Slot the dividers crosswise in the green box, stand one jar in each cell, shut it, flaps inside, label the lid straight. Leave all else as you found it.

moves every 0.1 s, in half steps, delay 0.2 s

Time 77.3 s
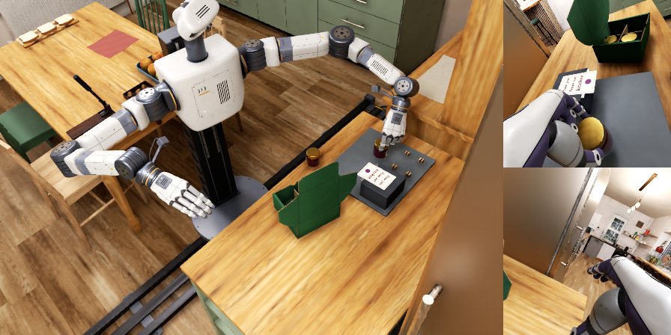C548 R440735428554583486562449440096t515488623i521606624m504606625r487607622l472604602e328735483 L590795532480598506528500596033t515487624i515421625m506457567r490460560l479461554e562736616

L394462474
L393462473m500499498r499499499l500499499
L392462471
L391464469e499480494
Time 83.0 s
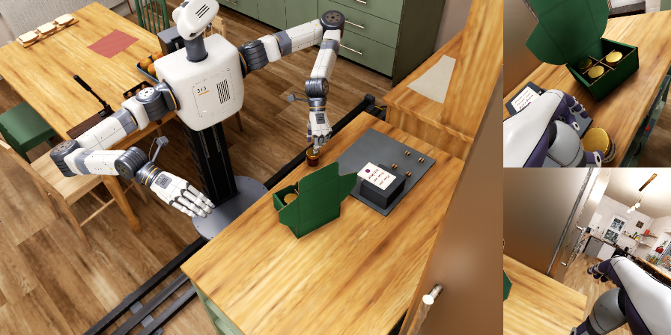C548 R439735428554583486562449440096t515488623i521606624m504606625r487607622l472604602e328735483 L527796537480598494477501597037t515489624i515417626m506456574r490460566l479461559e556735641

hold
hold
hold
L500498500
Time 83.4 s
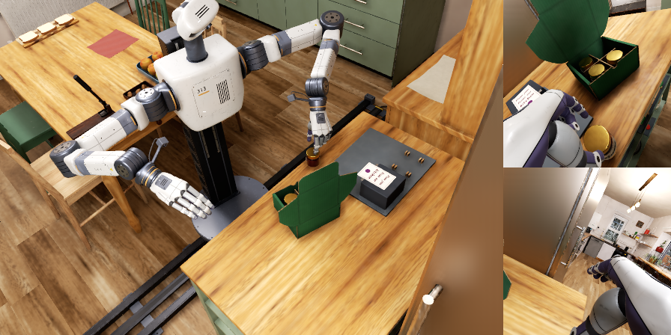C548 R439735428554583486562449440096t515488623i521606624m504606625r487607622l472604602e328735483 L527797537480598495477500597037t515489624i515417626m506456574r490460566l479461559e556735641

L502498499
hold
hold
hold
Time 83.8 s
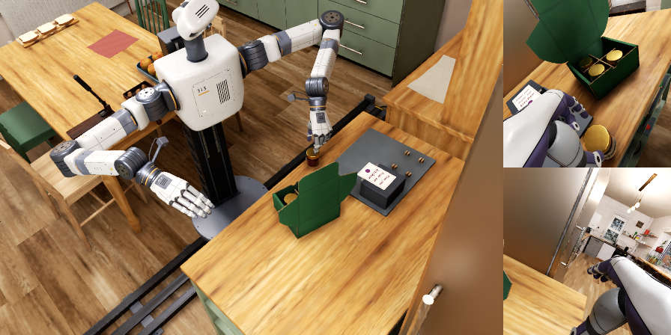C548 R439735428554583486562449440096t515488623i521606624m504606625r487607622l472604602e328735483 L527796537480598495477500597037t515489624i515417626m506456574r490460566l479461559e556735641

L501524502t500504500i500495500
L501544502
L500552500t500504500
L500544500
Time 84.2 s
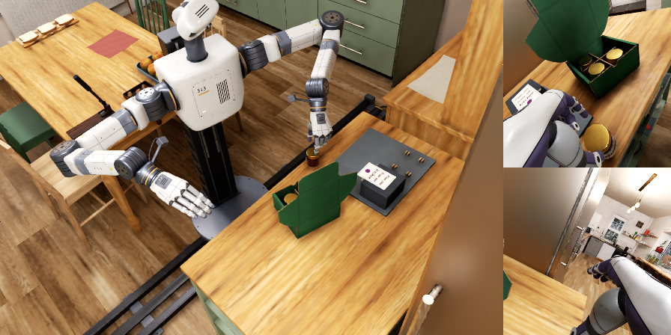C548 R439735428554583486562449440096t515488623i521606624m504606625r487607622l472604602e328735483 L527799537480598495477500597040t515491624i515415626m506456574r490460566l479461559e556735641

L498526501
hold
L500500500
hold
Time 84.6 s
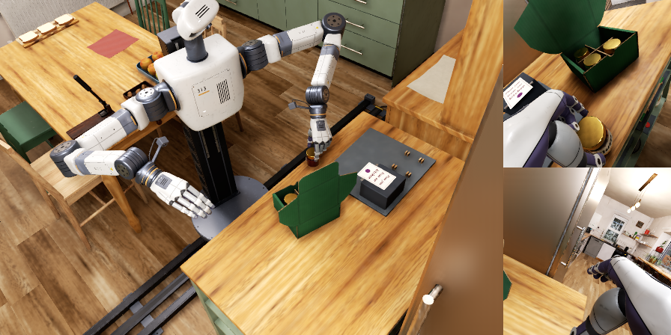C548 R439735428554583486562449440096t515488623i521606624m504606625r487607622l472604602e328735483 L527806537480598495477500597044t515493624i515413626m506456574r490460566l479461559e557736639

hold
hold
hold
L499500498
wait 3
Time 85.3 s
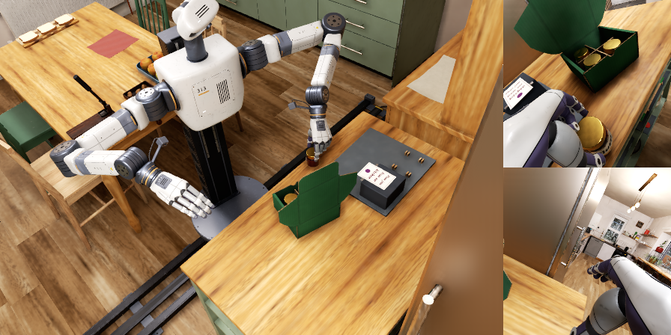C548 R439735428554583486562449440096t515488623i521606624m504606625r487607622l472604602e328735483 L527806537480598495477500597044t515493624i515413626m506456574r490460566l479461559e557736639

Lt500488500i500511500
hold
Lt500488500i500511500
Lt501501500i501501500
Lt501496499i501506499m500500499r500500499
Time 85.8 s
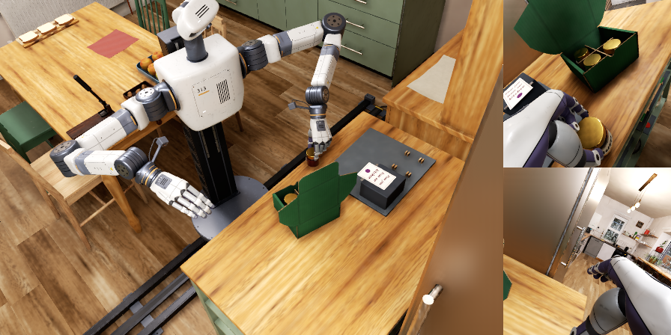C548 R439735428554583486562449440096t515488623i521606624m504606625r487607622l472604602e328735483 L527806537480598495477500597034t515487624i515419626m506456574r490460566l479461559e557736639

Lt501490499i502512499m500500497r500500497l500500497
Lt500486498i501515498
Lm500500497r500500497
L500486500t501484498i501516498m500500497r500500497l501499498
L500464500t501485498m500500497l501499498
L498436487500494500500m500500497r500500497l501499498
L493412468500486500500m500500497r500500497l500500498
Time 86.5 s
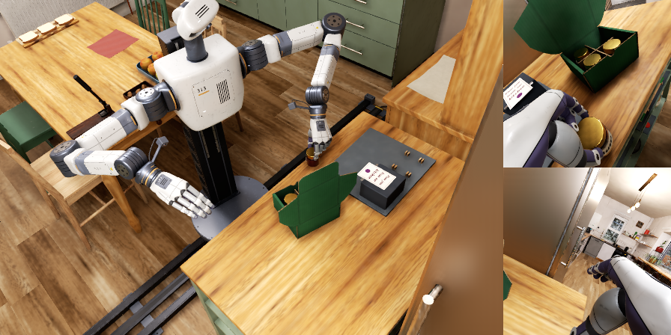C548 R439735428554583486562449440096t515488623i521606624m504606625r487607622l472604602e328735483 L527806537480598495477500597032t515486624i515421625m506456570r490460562l479461556e557736639

L486404444500478500500
L483412426500470500500m500500497r500499497l500500498
L482418413500464500500
L482420409500462500500m500500497l500499498
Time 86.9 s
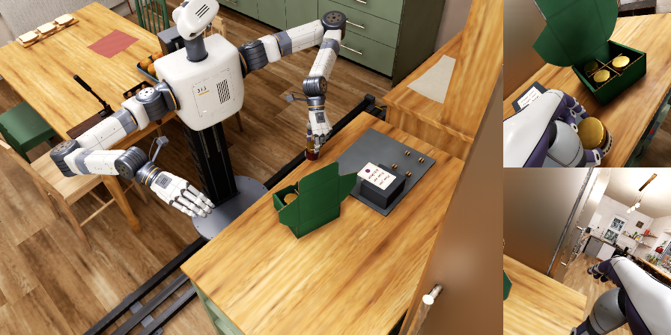C548 R439735428554583486562449440096t515488623i521606624m504606625r487607622l472604602e328735483 L526788530481598493466500594032t515486624i515421626m506456567r490460559l479460553e559730630

L478430410500462500500
L478440406500460500500m500499498r499499499
L476456402500460500500
L477474400500460500500e466454367
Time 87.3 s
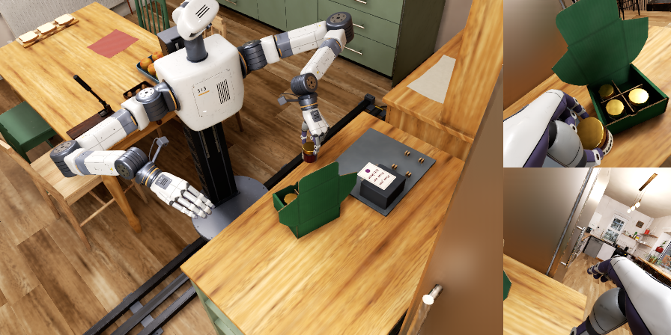C548 R439735428554583486562449440096t515488623i521606624m504606625r487607622l472604602e328735483 L523775513483598489446500584032t515486624i515421626m506456564r490459557l479459551e561720611

L477492400500458500500e457466367
L478510401499458498500e450482371
L476528402499458498500e444500374
L478540401499458498500e437512377
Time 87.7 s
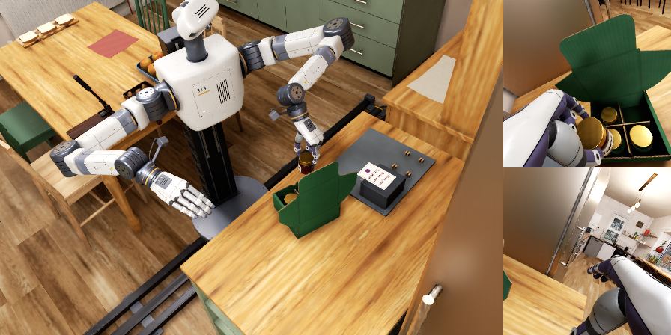C548 R439735428554583486562449440096t515488623i521606624m504606625r487607622l472604602e328735483 L518769493486598485424499565033t515486624i515421626m506455563r490458556l478459551e554711584

L477550404498460501500e434524385
L479560412498464501500e434536399
L485550438500474500500e448534427
L495526471e474518466
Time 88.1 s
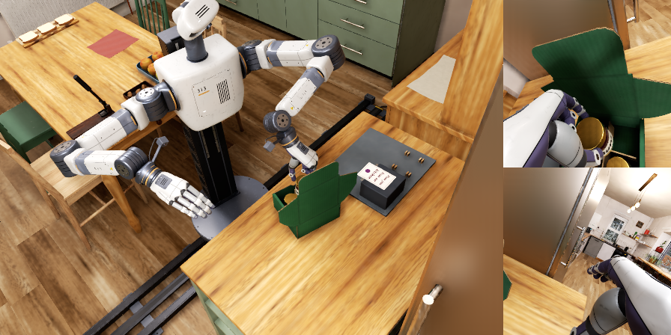C548 R439735428554583486562449440096t515488623i521606624m504606625r487607622l472604602e328735483 L514777473491598481409500541033t515486624i515421626m506455563r490458556l478459551e542713559

hold
L502498504497500499500
hold
hold
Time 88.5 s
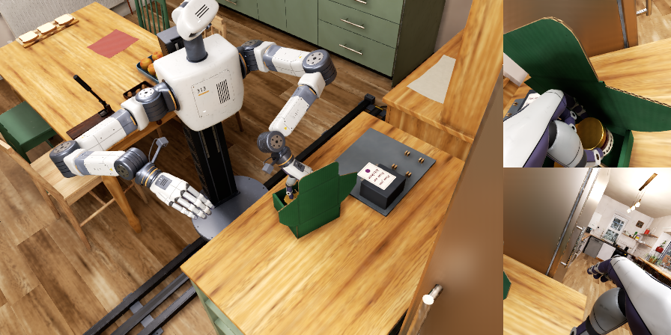C548 R439735428554583486562449440096t515488623i521606624m504606625r487607622l472604602e328735483 L512783465494598481404500530033t515486624i515421626m506455563r490458556l478459551e535718550

L499536498
L499574498
L498596501e497548486
L500588500e496544487
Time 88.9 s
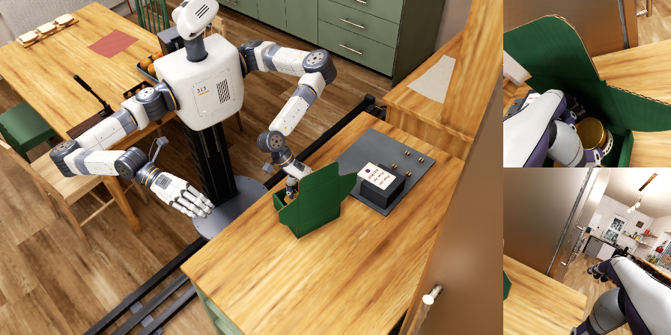C548 R439735428554583486562449440096t515488623i521606624m504606625r487607622l472604602e327735483 L512788465494598480404500530033t515486624i515421626m506455563r490458556l478459551e535722549

L500566500e495532489
L498542501
L500520500
hold
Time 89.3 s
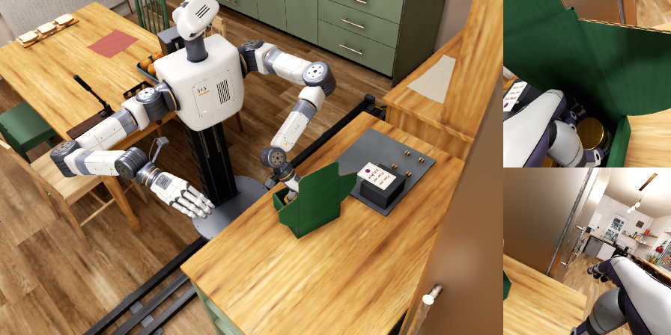C548 R439735428554583486562449440096t515488623i521606624m504606625r487607622l472604602e328735483 L512803465494598480404500530033t515486624i515421626m506455563r490458556l478459551e535728547

hold
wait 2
Ri501500500r500492501l500499501
Ri502500500m501500500r500462496l502480507
Rm502500500r502437471l505448499
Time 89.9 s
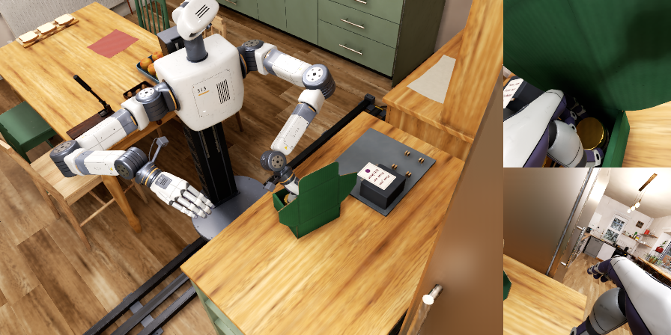C548 R439735428554583486562449440096t515488623i521606624m504606625r487607622l472604602e328735483 L512806464494598480404500530033t515486624i515421626m506455563r490458556l478459551e534730546

Ri502500500m502500500r502446450l507437471
Rr502472451l505457452
Rr501495472l502486460
Rl500500484
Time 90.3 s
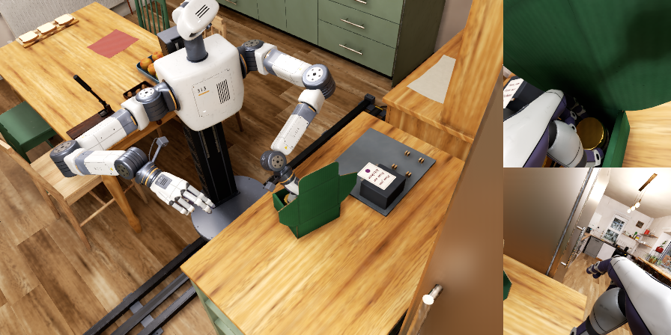C548 R439735428554583486562449440096t515488623i523605624m506606625r489541584l478543590e328735483 L512806465494598480404500530033t515486624i515421626m506455563r490458556l478459551e534730546

Rr500501497l501500498
Rr500500498l501500498 Lt501492499i501508499
Rr500500499l501500498 Lt500501500i500501500
Lt500502500i500498500
Rl500500499 Lt500503500i500497500
L498500501
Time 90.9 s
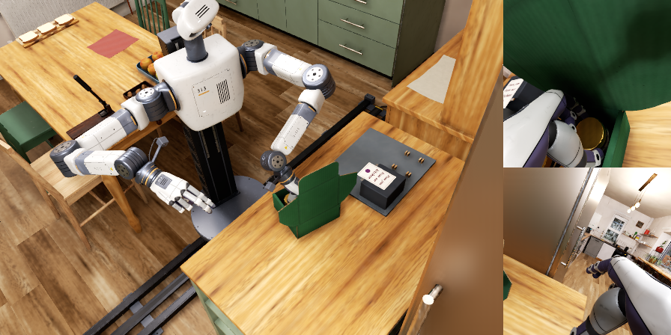C548 R439735428554583486562449440096t515488623i524605624m506606625r490540566l479538561e328735483 L512806465494598480404500530035t515488624i515420626m506455563r490458556l478459551e534730546

hold
Rl500501499 L500486500i500499500m500501504r500501504l500500502
L500458500m500501506l500501503
L500432500m500500507l501503504
L498424501t500499500m500500506r500501505l501501505
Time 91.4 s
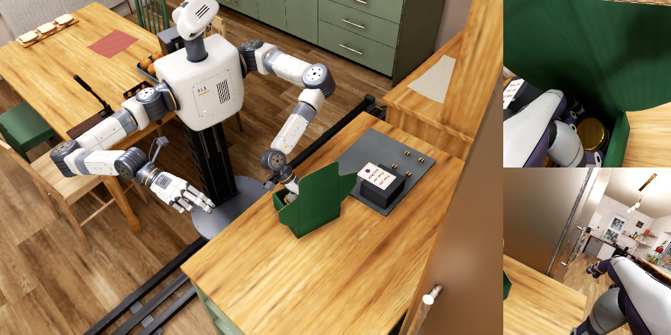C548 R439735428554583486562449440096t515488623i524605624m506606625r490540566l479539560e328735483 L512804464494598480404500530038t515490624i515418626m506456565r490459558l478459552e534729546

L500426500m500500505e502456513
L500428500m500501504r500500504e498456510
L500442500r500500502l500500502
L500470500r500500502
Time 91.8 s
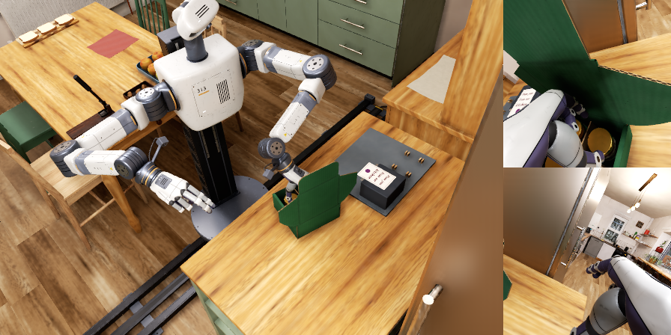C548 R439735428554583486562449440096t515488623i524605624m506606625r490540566l478539559e328735483 L512789465494598480404500530038t515489624i515417626m506456572r490460564l479460557e535722549

hold
Ll500500501
hold
hold
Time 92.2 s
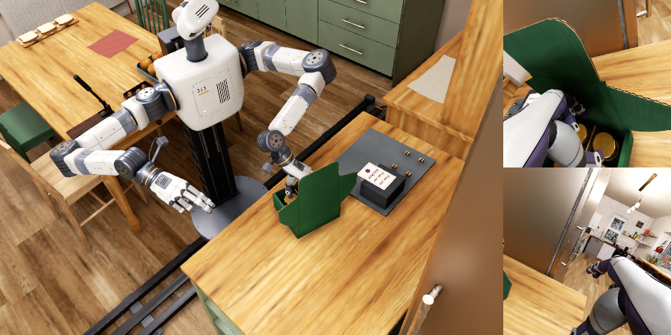C548 R439735428554583486562449440096t515488623i524605624m506606625r490540566l478539559e327735483 L512783465494598480404500530037t515489624i515417626m506457574r490460566l479461559e535718550

L498502501501500502500
L496506502501502506500
L493510504500504513500
L489514505500506518500
L487516506499508525500e527534518
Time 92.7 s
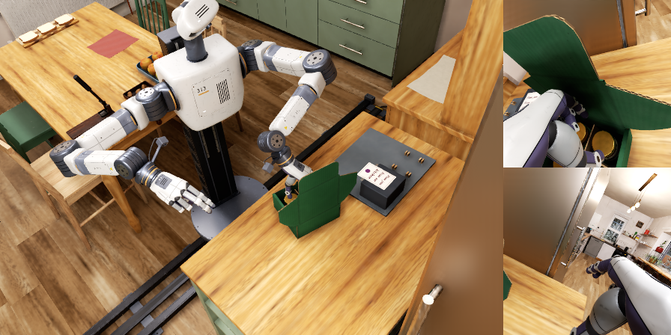C548 R439735428554583486562449440096t515488623i524605624m506606625r490540566l478539559e327735483 L511784465491598480405498530037t515489624i515417626m506457574r490460566l478461559e536718550

L486516507498510532500e536546527
L485516510494510538500e544554539
L487508511491510540500e545558547
L495502512486510545500e548564557
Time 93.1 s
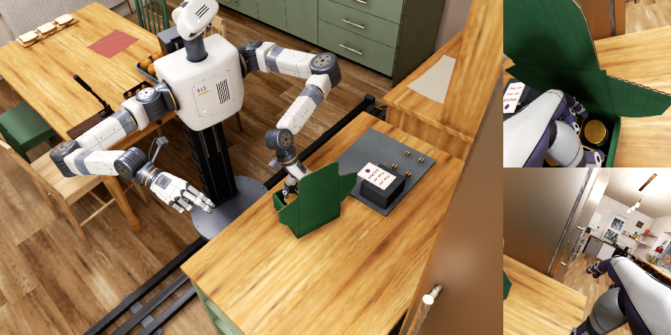C548 R439735428554583486562449440096t515488623i524605624m506606625r490540566l478539559e328735483 L507787466468593480410477537037t515489624i515417626m506457574r490460566l478461560e543727556

L504494513483510546500e548564566
L519484515477508547500e546568580
Re501508497 L533472522471504545500e543568588
L553460525467500541500e540566603
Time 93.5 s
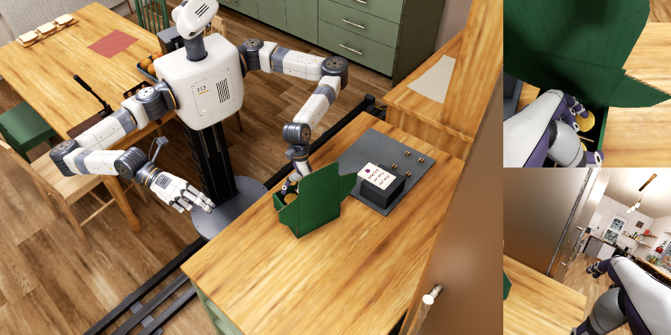C548 R439735428554583486562449440096t515488623i524605624m506606625r490540566l478539559e327734483 L506786468443578475421458545037t515489624i515417626m506457574r490460566l478461560e550736565

L570452534460496537500e534566615
L592440542454492529500e526554621
L611434557452488521500e518546632
L624426570451484513500e510534642
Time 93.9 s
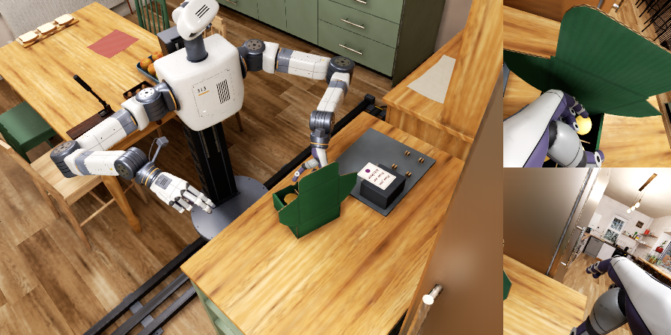C548 R439735428554583486562449440096t515488623i524605624m506606625r490540566l478539559e328735483 L517777473425552458434450556037t515489624i515417626m506457574r490460566l478461560e558750584

L629418586449480505500e500518640
L628410597450478493500e492500642
L622400607452476484500e484482639
L609390613455476473500e477464634
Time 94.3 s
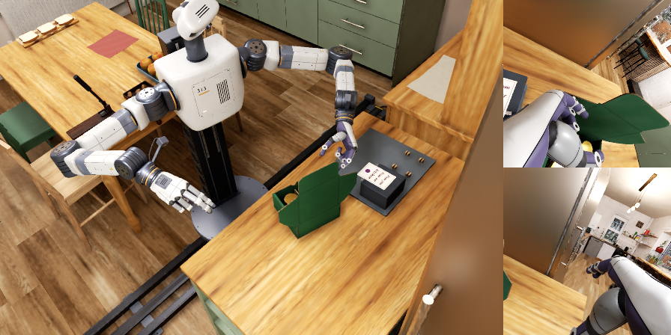C548 R439735428554583486562449440096t515488623i524605624m506606625r490540566l478539559e328735483 L542760487429528436430467563037t515489624i515417626m506457574r490460566l478461560e560757612

L585384610461478466500e473448616
L563374605464480458500e467428605
L535372590467484452500e466414590
L515372575473486446500e461406575
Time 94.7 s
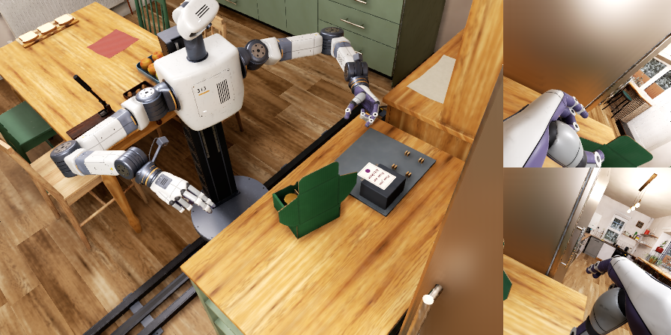C548 R439735428554583486562449440096t515488623i524605624m506606625r490540566l478539559e328735483 L563737509445519418417501556037t515489624i515417626m506457574r490460566l478461560e556750639

L499378556481488443500
L486390536486490440500
L478406513490492440500e467378519
L466414494492496439500e461348506
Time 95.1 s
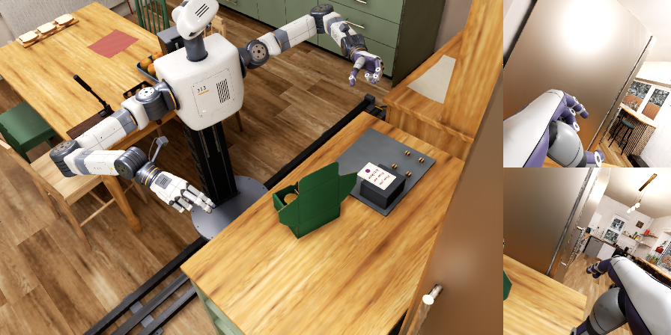C548 R439735428554583486562449440096t515488623i524605624m506606625r490540566l478539559e328735483 L566712523461523411421542545037t515489624i515417626m506457574r490460566l478461560e549733654

L446418471497500435500e462334486
L421416452497506435500e471364463
L422442449497508448500e479406461
L429460450497510457500e484428459
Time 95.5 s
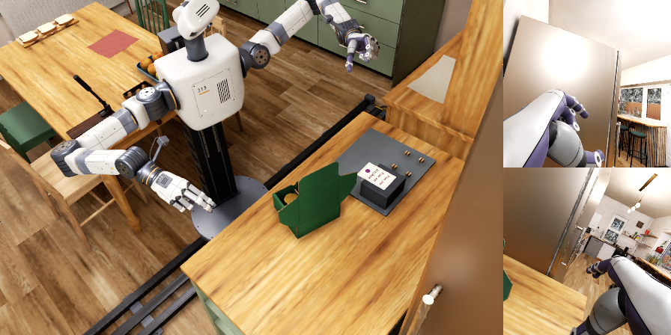C548 R440735428554583485562449440096t515488623i524605624m506606625r490540566l479539559e328735483 L559696522475532409444572541037t515489624i515417626m506457574r490460566l478461560e543711656

L430470454497510462500e487436455
L430478457497512466500e489446456
L432484458496512473500e490456458
L438490461496510478500e494466461
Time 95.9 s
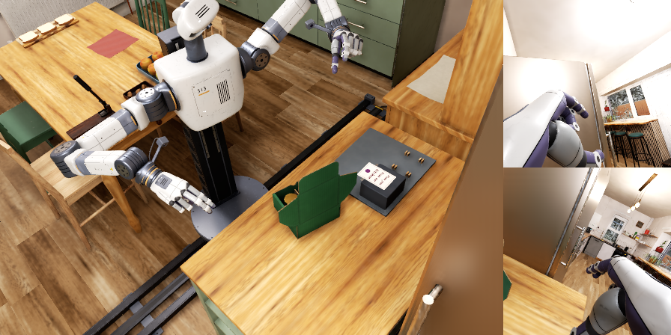C548 R440735428554583486562449440096t515488623i524605624m506606625r490540566l479539559e328735483 L544688512479537410471586542037t515489624i515417626m506457574r490460566l478461560e539694647

L451494468498508483500e495474467
L463496478498508487500
L476500487498506492500
L488500495
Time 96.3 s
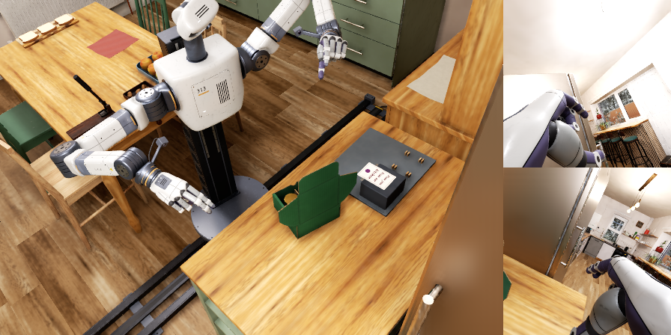C548 R439735428554583486562449440096t515488623i524605624m506606625r490540566l479539559e328735483 L532686504478539411488590542037t515489624i515417626m506457574r490460566l478461560e537685638

hold
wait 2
L503500501
L517498503497496499500e495496503
L544494507495490498500e487486504
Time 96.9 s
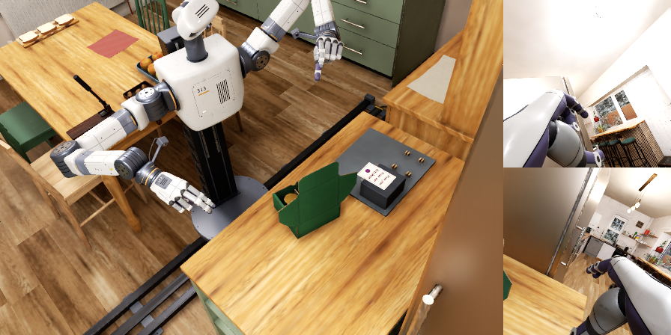C548 R439735428554583486562449440096t515488623i524605624m506606625r490540566l479539559e328735483 L530686503478539411490590542037t515489624i515417626m506457574r490460566l478461560e537684637

L573486517491482495500e475478508
L595478529485476492500e468474511
L603474541484474490500e464472513
L595472547484474490500e466474512
